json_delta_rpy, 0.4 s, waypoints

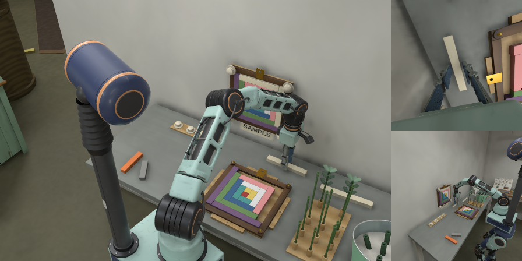R 650 31 33, 0 -1 -100, -99 -16 1, 35. Base. Camera -426 -528 1205, 54 53 -65, 68 -73 -3

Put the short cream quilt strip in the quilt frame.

{"arm": {"position": {"x": -0.2, "y": 0.0, "z": -1.6}, "rotation": {"roll": 0.4, "pitch": -0.4, "yaw": -0.5}, "grip": 0.10}, "base": {"forward": 0.0, "left": 0.2, "turn_left": 0.0}}
